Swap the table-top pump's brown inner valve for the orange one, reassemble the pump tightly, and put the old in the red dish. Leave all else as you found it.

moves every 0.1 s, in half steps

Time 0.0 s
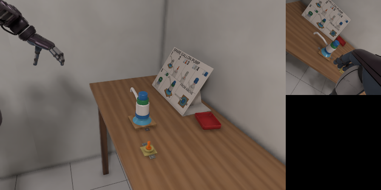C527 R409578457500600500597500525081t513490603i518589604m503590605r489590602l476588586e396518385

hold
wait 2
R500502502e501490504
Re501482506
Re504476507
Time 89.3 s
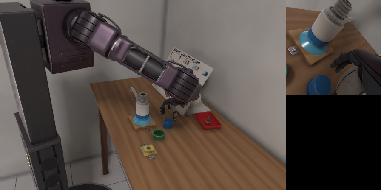C527 R535645471500600500437500577059t512503605i520575605m505575605r492533555l482533550e530571400

hold
R498498502
hold
hold
R498498500
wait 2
R498506500t501501500i500499500m500499500
R498516500t501506500i500497500m500496500r500500499l500500499
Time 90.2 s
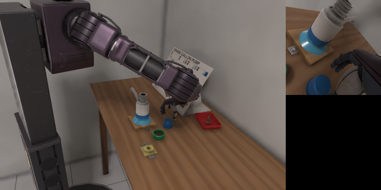C527 R535646471500600500437500577058t512504605i520575605m505574605r492533555l482533550e530571401

R498530500t500501500i500499500m500499500r499500500l501500500
R496538501t500506500i500496500m500496500r500500499l500500499
R496536501t500502500i500499500m500498500r500500501l500500501
R498526500t500507500i499496500m500496500r500501499l500500499
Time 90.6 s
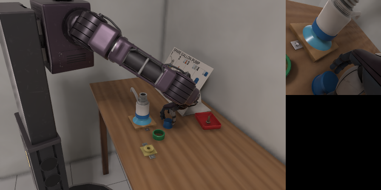C527 R535652471500600500437500577050t513509605i520572605m505571605r492533555l482533550e529575403

R498514500t500498500i500501500m500501500r500500501l500500501
Rm500502500
hold
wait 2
Rt500504500i500495500m500495500
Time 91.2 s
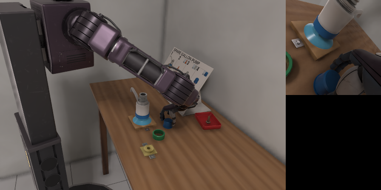C527 R535654471500600500437500577053t513507605i520573605m505572605r492533556l482533550e528576404

hold
Rm500495500
Rt500504500i500495500m500495500
Ri500495500m500495500
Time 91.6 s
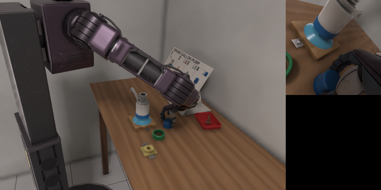C527 R535654471500600500437500577043t513511605i520567605m505566605r492533556l482533550e528576403

Rt500504500i500495500m500495500
Rt500500499i500495500m500497500
Rt500499500i500494500m500500499
Rt500505499i500498499m500498499r500500499l500500499
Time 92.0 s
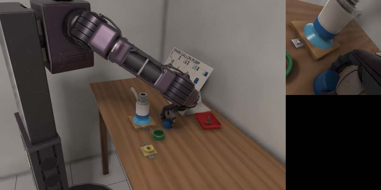C527 R535654471500600500437500577039t513510604i520562606m505563605r492533556l482533550e528576403

Rt501511499i499498499m500496499r500500498l501500498
R498494500500498500500t501509500i499500500m500498500r500500497
R498484500500494500500t500506500l501500498
R498466500500488500500i500497500m500497500r500500498l500500498e512478499
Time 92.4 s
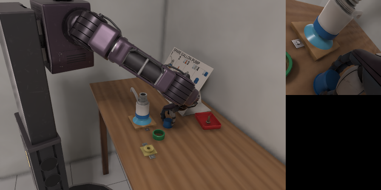C527 R535652471500600500436500576038t513513605i520563606m505563605r492533553l483533548e528575403

R498446500500480500500m500496499r500500498e518464498
R494426501500474500500l500501498e520460496
R490408502500466500500r500501498e519456494
R482396504500462500500t500506499
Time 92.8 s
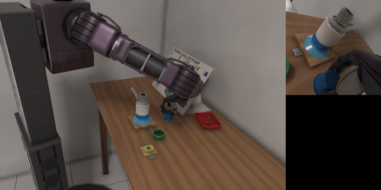C527 R534640471500600500424500565038t513512605i520563606m505563605r492534551l482534546e532568402

R475390506500460500500t500507499m500496499l500501499
R467392507500462500500t500508499i499496499r500501499l500501499
R461394507500462500500r500501498l500501499e519446510
R453410508500462500500l500500499e519440520
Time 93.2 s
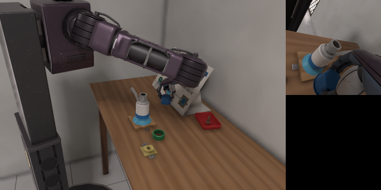C527 R529619472500600501410500543037t513513605i520562605m505563605r492535550l482535545e535559403

R443430510498460500500e517440533
R430460515498462500500e513454540
R419486516498462500500e508474547
R418504516500464502500e504492544
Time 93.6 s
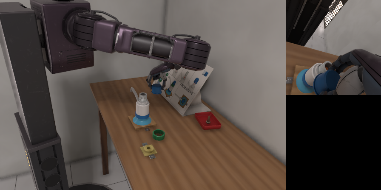C527 R516609475501600500402501518037t513513605i520562605m505563605r492535549l482534544e538549410

R423510515500468502500e500506545
R439508511500476502500
R457506507500484500500
R474504504500490500500
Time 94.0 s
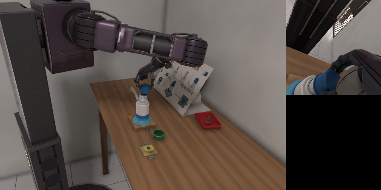C527 R505611477500600500400500501037t513513605i520562605m505563605r492535549l482534544e538551417

hold
hold
hold
R498504500502500502500
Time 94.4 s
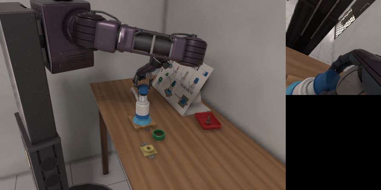C527 R503611477500600500400500499037t513513605i520562605m505563605r492535549l482534544e538551418

R498508500
R500518500
R500526500502500500500
R498536500
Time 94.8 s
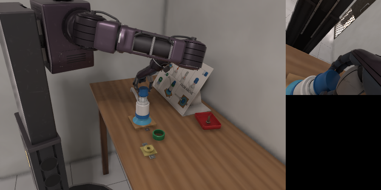C527 R504615477499600502400499499037t513513605i520562605m505563605r492535549l482534544e538553418

R496538501
R497530503
R498520502
hold
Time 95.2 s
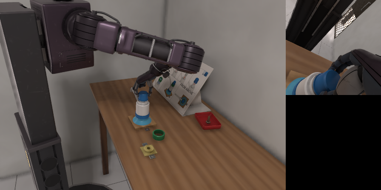C527 R504621478499600502400499499037t513513605i520562605m505563605r492535549l482534544e537557419

hold
hold
Rt500506500i500498500
R496498501500498500500t500502500i500499500m500499500
R496500501500496500500t500499500i500501500m500501500
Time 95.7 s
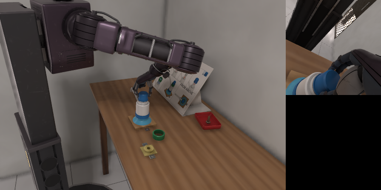C527 R504621477499600502400499498038t513512605i520563605m505563605r492535549l482534544e537557419

R496498501500496500500t500497500i500503500m500503500
R498492500500494500500t500495500i500505500m500505500
R498484500500492500500t500488500i500513500m500514500r500500502l500499502
R498470500500484500500t500492500m500512500l500499503e505470515
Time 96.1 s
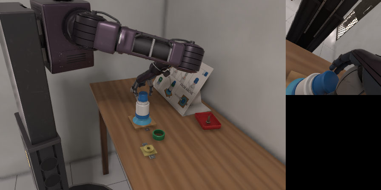C527 R503619477499600502400499493056t513504605i520572606m505572606r492535549l482534545e537556419

R500458498500478498500m500508500r500499505e509450521
R504450491500470498500l500500502e509442521
R512454479498464500500r500499504e506448511
R526468461498460500500l501499503e506448499
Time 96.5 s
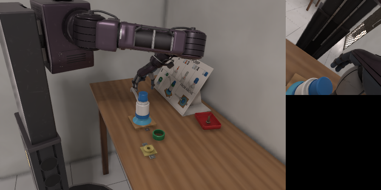C527 R505610475499600502404499472063t513501605i520577605m505577605r492534554l482534548e539547423

R539488444498460500500e505452487
R546512430500460498500e504452483
R548532428500460498500e503460487
R545552433498460498500e502480498
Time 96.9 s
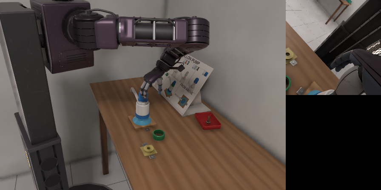C527 R514614461499600502415500448063t513501605i520577605m505577605r492534555l482532550e539538420

R539566442498460498500e499508504
R532582452498460498500e498536511
R526590459500460498500e497548513
R520596469500460498500e493554526
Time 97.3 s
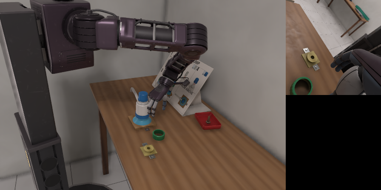C527 R521630452499600500432500427063t513501605i520577605m505577605r492534555l482532550e539542421

R513592477500460498500
R507582486500464498500
R501568494500470500500
R500546498502478500500
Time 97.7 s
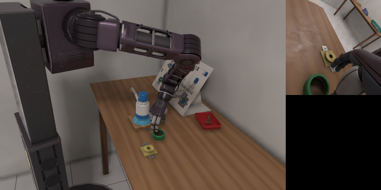C527 R522645449499600500450499413063t513501605i520577605m505577605r492534555l482532550e537552427

R498530500502486498500
R498512500
R496504501500498498500
hold
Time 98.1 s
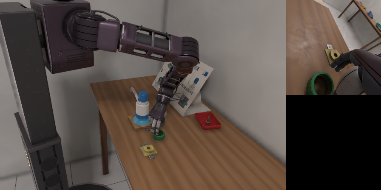C527 R522648449500600500454500411063t513501605i520577605m505577605r492534555l482532550e536555429

R498498500
hold
Ri500501500
Rt500497500i499504500m500502500r500499504l500500501
Rt500493500i499508500m499506500r499501521l501498512
Rt500490499i498508500m499510500r497523543l499508532
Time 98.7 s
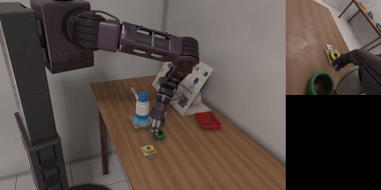C527 R522648449500600500454500411073t512496605i519583606m505581606r492532568l483530557e536555429

Rt500491499i498508499m498510500r496551542l494535539
Rr498551525l492553524
Rr500531506l495544506
Rr501514498l499523495
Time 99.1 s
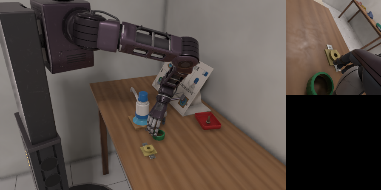C527 R522648449500600500454500411081t513490603i517588605m503589606r489583604l476581589e536555429

Rr501508499l501508496
Rr500506499l500505497
hold
hold
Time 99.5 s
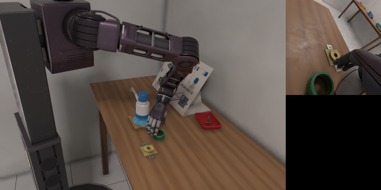C527 R522648449500600500454500411081t513490603i517588605m503589606r489590602l477586587e536555429

hold
hold
Rl500502499
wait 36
R498506500t500510502i500495501m500490500r500489500l500492504
R498514498i500495501
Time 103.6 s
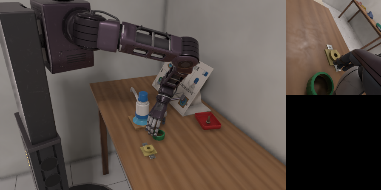C527 R523648449500600500454500411081t513491603i517586605m503587606r489588603l476586587e536555429

R496528499i500496500m500496499r500495500l500497502
R498536500i500501499m500497500r500498500l500499501
R496534501l500499501e490522512
R498524500500500500500t500499500i501505498m500499500
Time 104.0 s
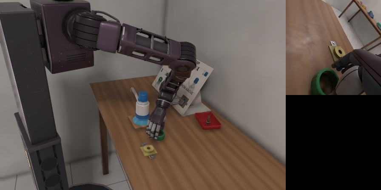C527 R522654449500600500454500411067t513499605i517579607m503580605r489580603l476581589e535560430

R498512500t500504501m500499500
Rt500501500i500504499
Ri500503499
hold
Ri500502499
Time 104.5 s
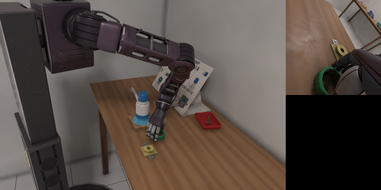C527 R522656449500600500454500411066t513500605i517579607m503579605r489580603l476580590e534561431

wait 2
Rt500501500i500507498
Rt500507501i500504499m500498500
Rt500499500i500505499m500500499
Rt500502500i500501499m500495500r500496500l500498501
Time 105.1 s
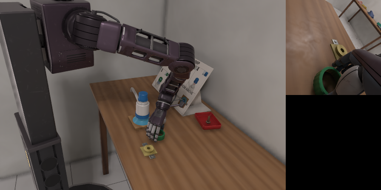C527 R522656449500600500454500411065t513503605i517583606m503578605r489580603l476580590e534561431

Rt500500499m500495500
Ri500499499m500495500r500496500l501497501
Rt500502499i500497499m500495500r500496500l501496501
Rt500504500i500496500m500495500r500496500l500496501
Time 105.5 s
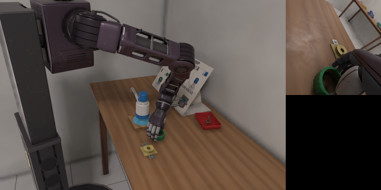C527 R522656449500600500454500411059t513505604i517580605m503572605r489574603l477575591e534561431

Rt500505500i500495500m500495500r500496500l500494501
Rt500505500i500495500m500495500r500495500l500494500
Rt500499500i500495500m501500500
Rt500499500i500495500r500495500l500496500
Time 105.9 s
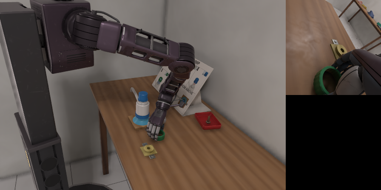C527 R522656449500600500454500411053t513506604i517574605m504570605r489569603l477569592e534561431

Ri500495500r500495500l500495500
Ri500495500m499500500r500495500l500495500
Ri500495500r500495500l500496500
Ri500495500r500494500l500495500
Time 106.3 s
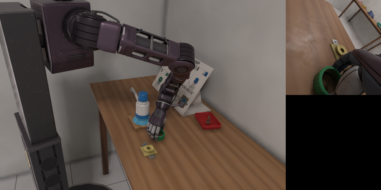C527 R522656449500600500454500411052t513505604i517569605m503570605r489563603l477563592e534561431

Rt500506500i500499500m500499500r500501500l500503500
Rt500512500i500497500m500497500
Rt501517499i500495499m500496499
R498496500500498500500t501514499i500493499
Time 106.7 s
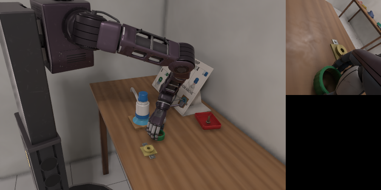C527 R522656449500600500454500411049t513508605i517570605m503569605r489564603l477566592e534561431

R498488500500494500500t501514499i500490499m500495499r500499500l500499500
R498474500500488500500
R498454500500482500500
R496436501500474500500l500499500
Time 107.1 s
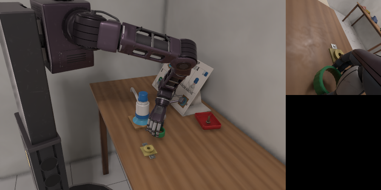C527 R522650449500600500462500407049t513508605i518570605m503569605r489563603l477565592e535557431

R495420505500466500500e513434505
R492410508500460500500e510428510
R487404517500458500500e504414526
R482402522500458500500
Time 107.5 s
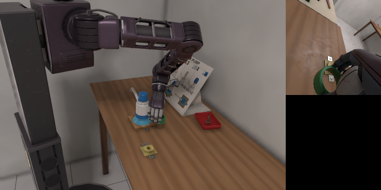C527 R521633451500600501488501401049t513508605i518570605m503569605r489563603l477565592e537543432

R479402527498458498500e486398548
R478406529498458498500e477398552
R475412534498458500500e466396559
R470426539498458500500e468426548
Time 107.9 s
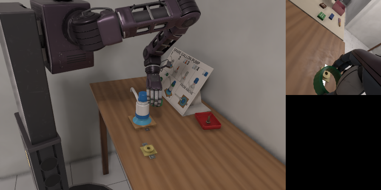C527 R517615457500600500516500401049t513508605i518570605m503569605r489563603l477565592e534524442

R465448547500458500500e466452550
R461472554500460500500e465478557
R456494563500460500500
R455506565500460500500
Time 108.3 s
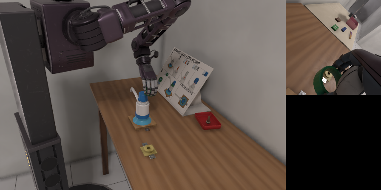C527 R510610468500600500543500410049t513508605i518570605m503569605r489563603l477565592e527518453

R456512561500464500500e459512564
R464510549500472500500e461504554
R474508532500480500500e468500540
R484504520500488500500
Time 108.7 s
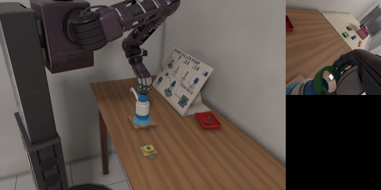C527 R504612477500600499558499419049t513508605i518570605m503569605r489563603l477565592e520519464

R492502508500494500500
hold
hold
R498504500
R498508502
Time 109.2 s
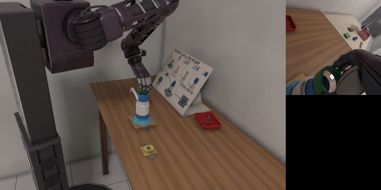C527 R504612477500600500560500420049t513508605i518570605m503569605r489563603l477565592e519520465

R498516502502500500500
R498524500e506528501
R498536500e510540500
R498544500e510550500
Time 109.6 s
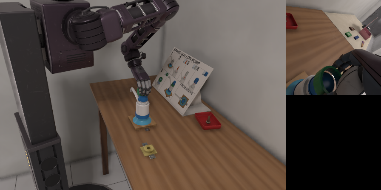C527 R504617478500600500560500420049t513508605i518570605m503569605r489563603l477565592e520525466

R498548498e507548503
R496544499500500500500e503544503
R496532501e502534502
R498520500e507526494
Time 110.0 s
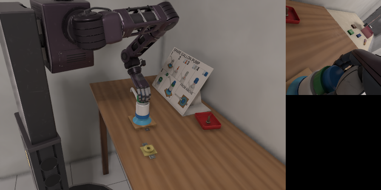C527 R503626477500600500560500420049t513508605i518570605m503569605r489563603l477565592e520534466

hold
hold
hold
R498502500500514500500e495498505
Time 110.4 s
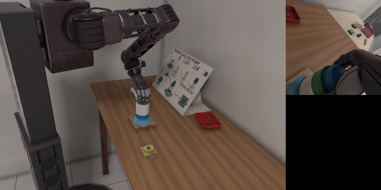C527 R503626477500600500559500420048t513508605i518570605m503569605r489563603l477565592e521535465

R498502500500532500500e495496505
R498502500500562500500e502500498
R498502500500586500500
R498502500500604502500
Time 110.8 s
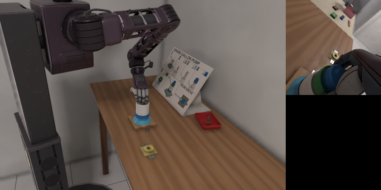C527 R503626478500600500520500402048t513508605i518570605m503569605r489563603l477565592e522535464

R498502500500614502500
R498502500500616500500
R498502500500618500500e538520440
R498502500500616500500
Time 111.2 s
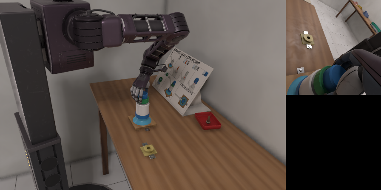C527 R503626478500600500446500416048t512508605i518570605m503569605r489563603l477565592e529540454

R498502500500618500500
R500502500500618500500e541530399
R500500500500618500500
R500500498500618500500
